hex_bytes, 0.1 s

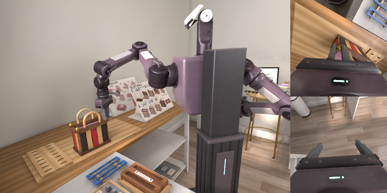R 711 548 1198, 48 73 49, 71 0 -70, 110. L -246 373 911, 0 100 0, -34 0 -94, 17. Base. Camera 542, -2 27 96, 100 6 0

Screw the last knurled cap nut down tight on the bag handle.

800800800800800800000800800800800800800B55800800800
